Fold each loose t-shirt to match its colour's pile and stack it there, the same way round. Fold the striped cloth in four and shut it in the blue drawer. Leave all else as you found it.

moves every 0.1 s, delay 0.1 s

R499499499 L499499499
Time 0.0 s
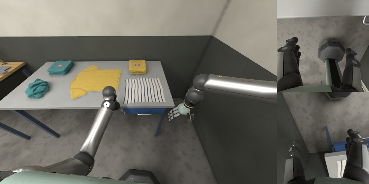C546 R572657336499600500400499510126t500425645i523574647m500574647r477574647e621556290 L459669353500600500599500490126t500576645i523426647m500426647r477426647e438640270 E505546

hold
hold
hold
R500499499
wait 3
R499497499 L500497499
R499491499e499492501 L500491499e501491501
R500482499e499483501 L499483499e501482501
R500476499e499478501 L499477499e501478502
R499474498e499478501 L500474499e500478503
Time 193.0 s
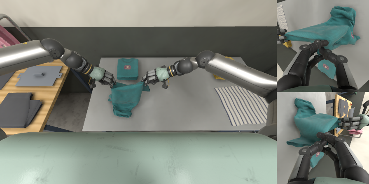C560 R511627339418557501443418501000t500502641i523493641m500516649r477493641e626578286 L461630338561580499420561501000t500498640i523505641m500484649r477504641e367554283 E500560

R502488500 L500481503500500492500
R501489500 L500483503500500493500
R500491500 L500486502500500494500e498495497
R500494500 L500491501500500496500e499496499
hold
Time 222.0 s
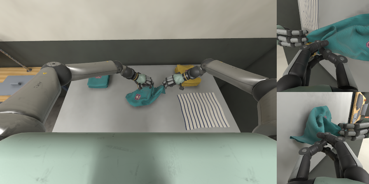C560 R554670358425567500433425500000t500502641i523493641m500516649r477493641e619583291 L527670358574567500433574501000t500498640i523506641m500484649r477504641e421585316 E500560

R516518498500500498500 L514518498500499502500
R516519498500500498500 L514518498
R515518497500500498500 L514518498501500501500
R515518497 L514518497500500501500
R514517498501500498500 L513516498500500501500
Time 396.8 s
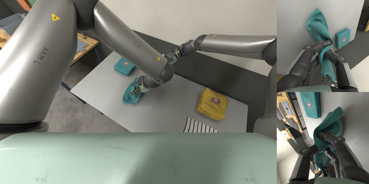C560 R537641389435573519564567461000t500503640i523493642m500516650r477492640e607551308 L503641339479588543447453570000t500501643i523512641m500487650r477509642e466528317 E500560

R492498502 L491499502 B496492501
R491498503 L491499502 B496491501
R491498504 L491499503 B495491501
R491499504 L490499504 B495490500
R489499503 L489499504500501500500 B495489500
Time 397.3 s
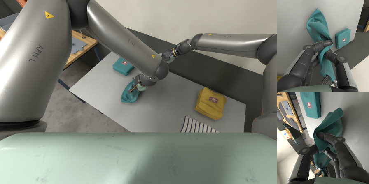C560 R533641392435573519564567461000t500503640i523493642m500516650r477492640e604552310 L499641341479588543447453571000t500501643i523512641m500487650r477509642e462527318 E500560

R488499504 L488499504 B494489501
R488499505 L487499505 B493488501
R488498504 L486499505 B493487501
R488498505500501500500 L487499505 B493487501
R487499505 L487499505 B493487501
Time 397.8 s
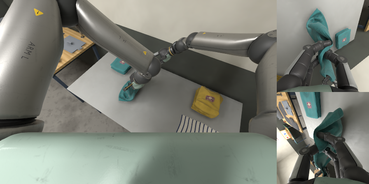C560 R527641395435573519563567461000t500503640i523493642m500516650r477492640e599553313 L493641344479588543448453571000t500501643i523512641m500487650r477509642e456527319 E500560

R486499506 L486499506 B493486501
R486499506 L485499507 B493485501
R486499506 L485499506 B493485501
R486499505 L485499506 B493485501
R486499506 L485499506500501500500 B492485501
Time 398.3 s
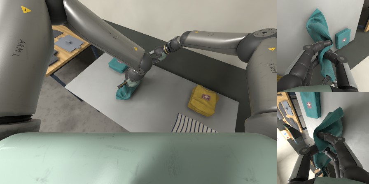C560 R519641399435573520563567461000t500503640i523493642m500516650r477492640e592555316 L485641349479588543448453571000t500501643i523512641m500487650r477509642e448526319 E500560

R486499506500501500500 L485499506e488497500 B492485501
R486498506 L485499506 B492485501
R486498506 L485499506 B492485501
R486499506 L485499506 B492485501
R486499506 L485499507 B493485501
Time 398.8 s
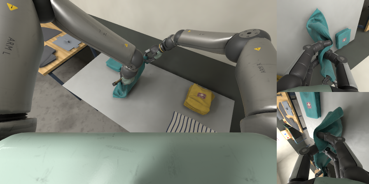C560 R512641403435573520563567460000t500503640i523493642m500516650r477492640e585557319 L477641353479588543449453572000t500501643i523512641m500487650r477509642e441525319 E500560

R487499506501501499500 L486499506 B493486501
R487499506 L486499506 B493486501
R486498505 L486499505 B493486501
R487498505 L486499505 B493486501
R488499505 L487499506501501500500 B493487501
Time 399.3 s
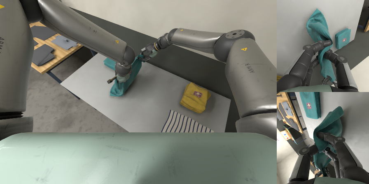C560 R505641407435574521563567460000t500503640i523493642m500516650r477492640e577559321 L470641357479588543448453572000t500501643i523512641m500487650r477509642e435525319 E500560

R489499504 L489499505 B493488501
R489499505 L489499505 B494488501
R490499504 L489499505 B494488501
R491499504 L489499505 B494489501
R492499503500501500500 L491499503e494500499 B495490501
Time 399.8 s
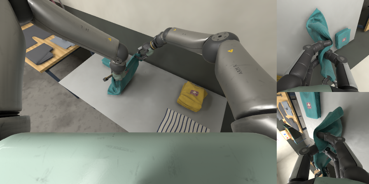C560 R500641411436574521563567460000t500503640i523493642m500516650r477492640e568561322 L465641361480588544449452572000t500501643i523512641m500487650r477509642e429525318 E500560

R492498502 L491498502e495498498 B496491500
R493498502 L492499503 B496492500
R493499502 L493500503 B496493500
R494499501 L494499502 B497494501
R495499500 L494499501 B497494501
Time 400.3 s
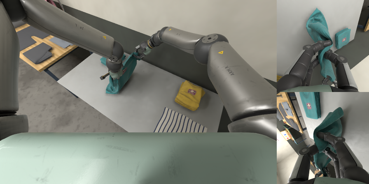C560 R496641413436574521563567460000t500503640i523493642m500516650r477492640e562563322 L461641363480588544449452572000t500501643i523512641m500487650r477509642e426523317 E500560

R497499500 L495499501 B497495500
R498499499 L497499500 B498496500
R499498499 L498499499 B499497500
R499498499
R499499498 L499499500
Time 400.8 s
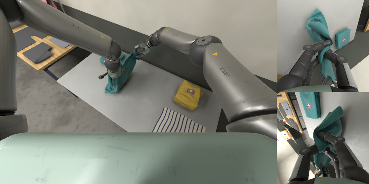C560 R494641414436574521563567460000t500503640i523493642m500516650r477492640e559564322 L459641364480588544449452572000t500501643i523512641m500487650r477509642e425524317 E500560

hold
hold
R501498497
hold
L501499498
hold
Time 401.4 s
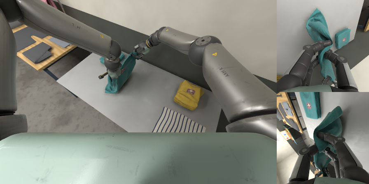C560 R494641414436574521563566460000t500503640i523493642m500516650r477492640e559564322 L459641364480588544449452572000t500501643i523512641m500487650r477509642e425523317 E500560

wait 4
R501498497
hold
hold
R501498497e496505500 L500498499e499503499
Re499506500 Le498504498
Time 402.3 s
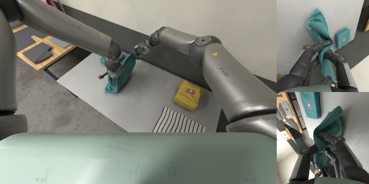C560 R494640414436574521563566460000t500503640i523493642m500516650r477492640e559563322 L459640364480588544449452572000t500501643i523512641m500487650r477509642e425523317 E500560

Re500507501 Le498505496
Re500507501 Le497506495
Re500508501 Le497508495
Re499509501 Le497508495
Re498509500 Le498507496
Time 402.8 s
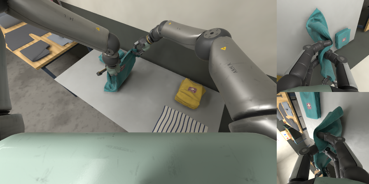C560 R494631414436574521563566460000t500503640i523493642m500516650r477492640e563557323 L459631364480588544449452572000t500501643i523512641m500487650r477509642e423517314 E500560

R500498498e497508500 L500499499e499506497
L501500498
hold
R501499498
hold
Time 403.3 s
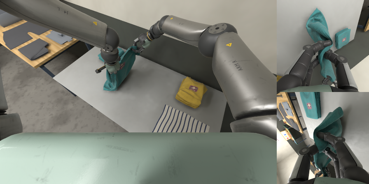C560 R494628414436574521563566460000t500503640i523493642m500516650r477492640e563555323 L459628364480588544449452572000t500501643i523512641m500487650r477509642e422515313 E500560

hold
hold
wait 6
R504504495 L504504496e498510504
R508509492 L507509493e498519508
R511512491 L510512492500499500500e500524510
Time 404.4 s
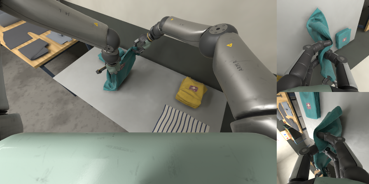C560 R496630413436574521563566460000t500503640i523493642m500516650r477492640e566555323 L461630363480588544449452572000t500501643i523512641m500487650r477509642e422519315 E500560

R512512491 L511512492e502523510
R513514489 L512514490500499500500e508520509
R514515489 L513515489500499500500
R514517488 L515516488500499500500
R514516488 L516517488500499500500
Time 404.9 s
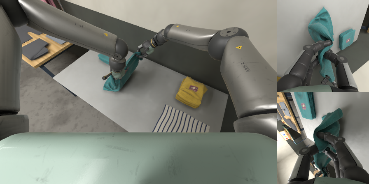C560 R502638408436574521563567460000t500503640i523493642m500516650r477492640e575558321 L467638358479588543448453571000t500501643i523512641m500487650r477509642e427528319 E500560

R516518487 L516518488500499500500
R517519487 L516519488500498500500
R517520486 L516519487
R517520486 L517520487500499499500
R518520486 L517520487500499499500
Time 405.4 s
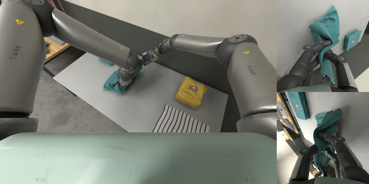C560 R511649401436574521563567460000t500503640i523493642m500516650r477492640e584562319 L476649352478588542446453570000t500501643i523512641m500487650r477509642e438537322 E500560

R517520486 L517520486500499500500
R517520487 L517520486501499500500e525517502
R517519487 L517520487501499500500
R517519486 L517519487500498500500
R516518487 L516518486
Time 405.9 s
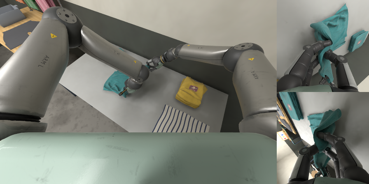C560 R521661395436573521563567460000t500503640i523493642m500516650r477492640e592567315 L486661345477588542444453568000t500501642i523512641m500487650r477509642e450547323 E500560

R516518487500501500500 L515518487500499500500
R515517488 L514517489
R514516488 L514516489500499499500
R512514489 L513515489
R512513490 L512514490500499500500
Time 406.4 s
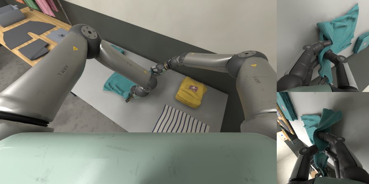C560 R529670389436573522562567459000t500503640i523493642m500516650r477492640e597571312 L494670340476588541443453567000t500501642i523512641m500487650r477509642e460556322 E500560

R512513490 L511512491
R510511491 L510511491
R508508493 L508509493501499500500
R504504496500501500500 L504505495
R501501498
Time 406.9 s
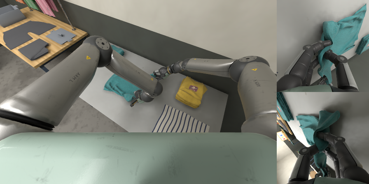C560 R534676386436573522562567459000t500503640i523493642m500516650r477492640e600574310 L499676336475588541442453566000t500501642i523512641m500487650r477509642e466562320 E500560

hold
hold
hold
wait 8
R498499499 L498499499
R496499501 L496499501 B498498500
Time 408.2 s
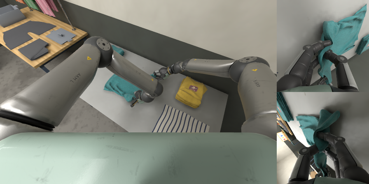C560 R534676386436573522562567458000t500503640i523493642m500516650r477492640e600574310 L499676336475588541442453566000t500501642i523512641m500487650r477509642e466562320 E500560

R493499502 L493499503 B497495500
R491498503 L491499503 B495492500
R491498505 L490499504 B494490499
R490499506 L489499506e490496503 B493489499
R488499506 L488499506e490495503 B492489500
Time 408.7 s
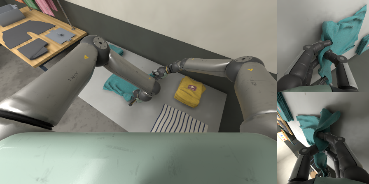C560 R530676388436573522562567458000t500503640i523493642m500516650r477492640e596576311 L495676338475588541442453566000t500501642i523512641m500487650r477509642e463561321 E500560

R488499506 L487499506e489496503 B492489500
R488499505 L488499505e490496503 B494490500
R491498504 L491499503 B495492499
R494499502 L493500503 B496495499
R497499501
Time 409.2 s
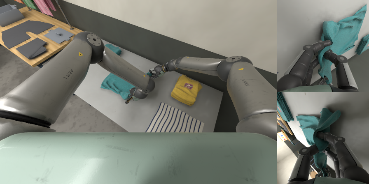C560 R525676392436573522562567458000t500503640i523493642m500516650r477492640e590577314 L490676342475588541442453566000t500501642i523512641m500487650r477509642e458559322 E500560

hold
hold
hold
hold
hold
